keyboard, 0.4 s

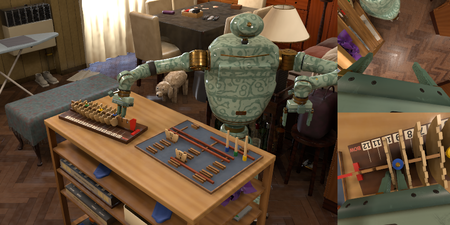R -264 951 1752, -16 96 -25, -83 1 56, 17. L 632 921 1626, 0 100 0, 100 0 0, 110. Base. Camera 1016, 0 47 88, 100 1 0

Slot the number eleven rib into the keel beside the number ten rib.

R> r1
